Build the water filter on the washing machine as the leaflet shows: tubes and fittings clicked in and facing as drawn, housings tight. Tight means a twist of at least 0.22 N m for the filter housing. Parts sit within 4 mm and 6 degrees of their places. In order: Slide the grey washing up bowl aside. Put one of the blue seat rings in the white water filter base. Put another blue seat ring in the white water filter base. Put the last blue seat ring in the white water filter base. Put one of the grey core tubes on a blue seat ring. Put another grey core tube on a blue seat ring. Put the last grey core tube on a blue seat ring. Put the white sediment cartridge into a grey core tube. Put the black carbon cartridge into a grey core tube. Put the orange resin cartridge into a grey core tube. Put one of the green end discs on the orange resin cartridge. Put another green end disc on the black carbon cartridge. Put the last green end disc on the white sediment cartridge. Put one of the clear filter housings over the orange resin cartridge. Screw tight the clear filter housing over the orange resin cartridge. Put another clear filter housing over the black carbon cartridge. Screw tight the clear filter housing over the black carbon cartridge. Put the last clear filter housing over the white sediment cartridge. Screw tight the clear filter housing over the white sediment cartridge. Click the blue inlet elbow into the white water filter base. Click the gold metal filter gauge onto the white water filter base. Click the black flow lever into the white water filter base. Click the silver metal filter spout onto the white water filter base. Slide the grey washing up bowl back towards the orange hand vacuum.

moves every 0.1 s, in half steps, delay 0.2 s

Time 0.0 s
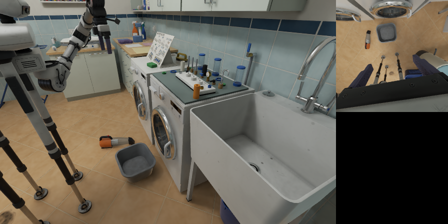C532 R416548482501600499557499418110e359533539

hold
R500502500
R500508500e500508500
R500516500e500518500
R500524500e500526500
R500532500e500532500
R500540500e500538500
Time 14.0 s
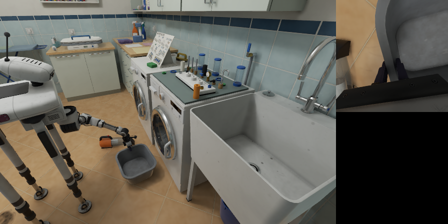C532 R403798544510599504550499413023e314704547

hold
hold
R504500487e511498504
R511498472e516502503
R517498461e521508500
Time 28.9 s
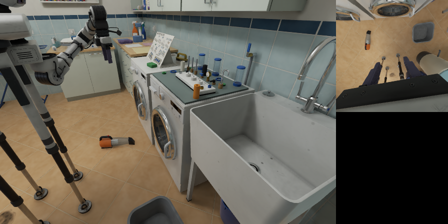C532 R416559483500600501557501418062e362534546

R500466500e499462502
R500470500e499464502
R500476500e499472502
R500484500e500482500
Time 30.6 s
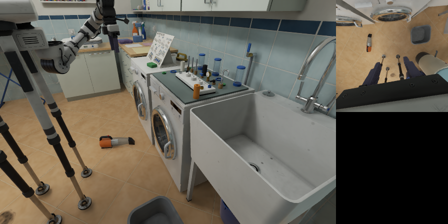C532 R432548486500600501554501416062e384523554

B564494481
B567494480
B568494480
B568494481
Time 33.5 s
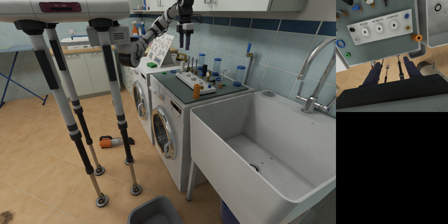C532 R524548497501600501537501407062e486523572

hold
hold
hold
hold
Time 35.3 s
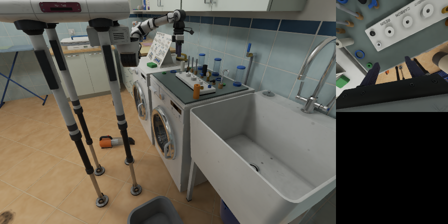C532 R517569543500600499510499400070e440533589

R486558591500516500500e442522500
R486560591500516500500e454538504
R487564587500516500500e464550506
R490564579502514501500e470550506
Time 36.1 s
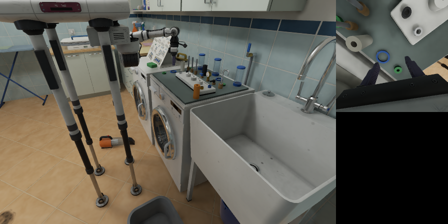C532 R512595580500600499487499401070e422549591

R500530513502502501500
R500516504
hold
R500500500
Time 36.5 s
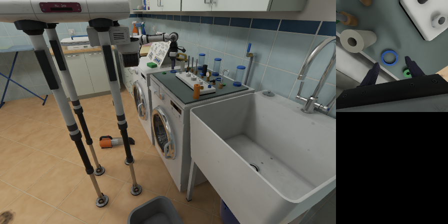C532 R511603585500600500484500401070e422554591

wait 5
R499498497
hold
R500500500
hold
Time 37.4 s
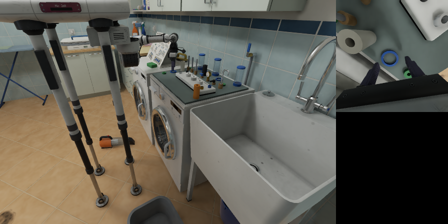C532 R511603585500600500484500401070e421553591

R499502502
R500512506
R500522511501500498500
R502528507
R501528503
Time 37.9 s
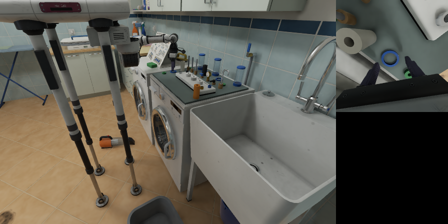C532 R511606586500600500484500401070e421555591

R500524500e500506500
R500516500
R500508500
hold
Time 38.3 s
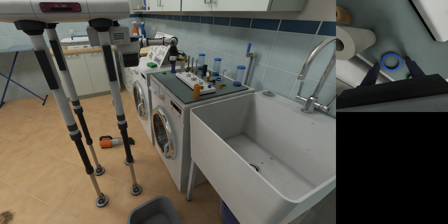C532 R511611587500600500484500401070e421557591

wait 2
R500500500500500500460
R500500500500500500460
R500500500500500500460
hold
R500500500500500500460
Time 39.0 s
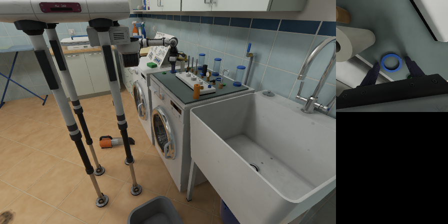C532 R512611587500600500484500401068e421557591

R500500500500500500490
R500494500498502499490
R501480496498502499490
R507466486500508500500
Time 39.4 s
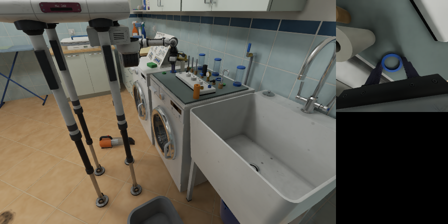C532 R512611586500600500484500401054e421557591

R516458468499516502500
R526458452499524502500
R533460440500532500500e543472505
R537466435500536500500
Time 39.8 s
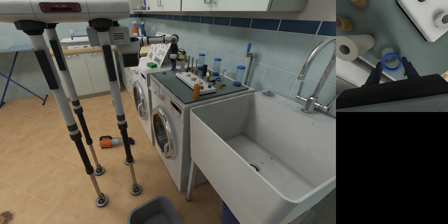C532 R514603582500600499475499403054e425554592

R538474431500536500500
R538482431498536499500
R537486433500536500500e561492501
R536490430500536500500e562490499
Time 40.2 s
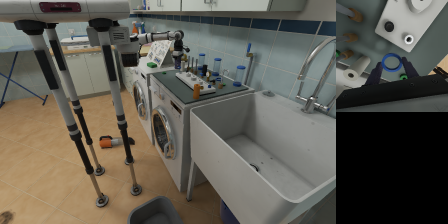C532 R522597567500600500451500413054e437550593

R536492430500536500500e565492496
R537496435498534499500e564496494
R535498440498532499500e558500494
R529498449500526500500e551500493
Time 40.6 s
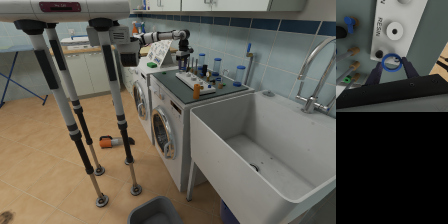C532 R530594552500600500429500430054e452548592

R522500457500522500500e543500492
R519502466500518500500e534502493
R513506477498512499500e524502494
R507504486498508499500
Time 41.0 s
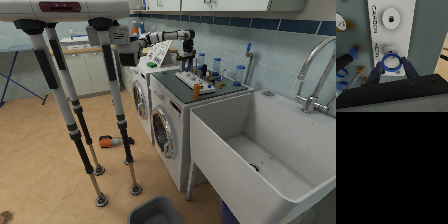C532 R536594541500600500417499445054e462548590

R504502495
hold
hold
hold
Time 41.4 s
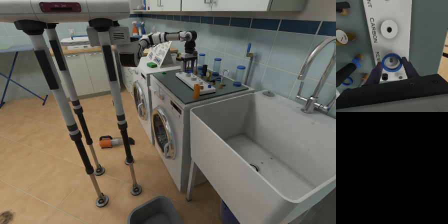C532 R538595538500600499414499449054e463549590

hold
R500502500
R500506500503500499500
R500508500
R500508500
R501508498
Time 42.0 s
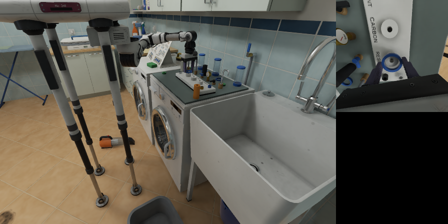C532 R538596539500600500414500449054e463549590

R501510498
R500512500501500498500
R499512502
R500498500
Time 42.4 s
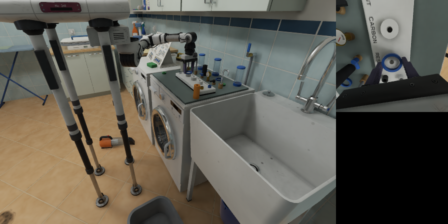C532 R538598538501600500414501449054e463550590

R500494500499500502500
hold
R500500500
hold
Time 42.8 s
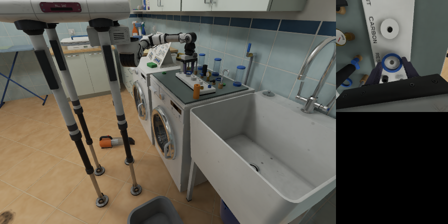C532 R538598538501600500414501449054e463550590

hold
R500498500498500499500
R499496502496500499500
R501494503496500499500
R501494503
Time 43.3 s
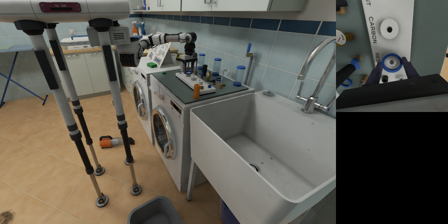C532 R538597539501600499414501449054e463550590

R500498500498500499500
R500506500
R500510500
R500512500
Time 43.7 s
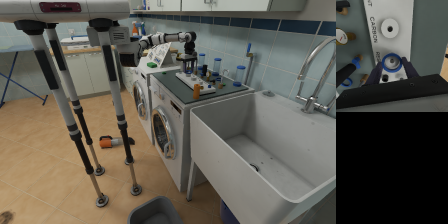C532 R538597539502600498414500449054e462551591

R500500500
hold
hold
hold
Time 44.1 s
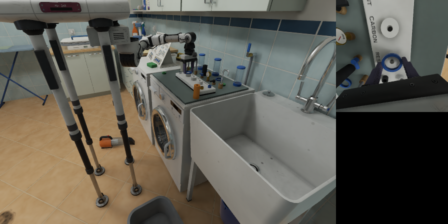C532 R538597539502600497414500449054e462551591

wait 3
R501498498502500501500
hold
R499498497502500501500
hold
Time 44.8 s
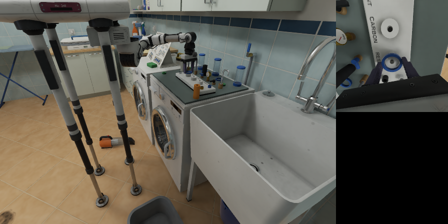C532 R538597539501600498414500449054e463551590

R501504498
R500508500
R500510500
R500500500
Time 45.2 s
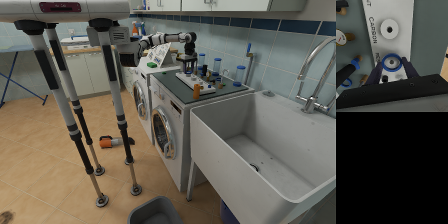C532 R538598538501600499414501449054e463551590

hold
hold
hold
hold
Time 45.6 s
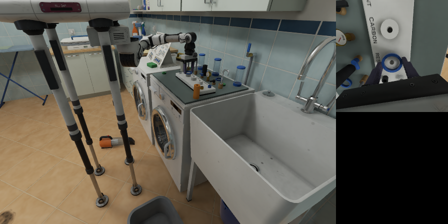C532 R538598538501600499414500449054e463551590

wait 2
R500504500
R500506500
R500506500
R500508500
hold
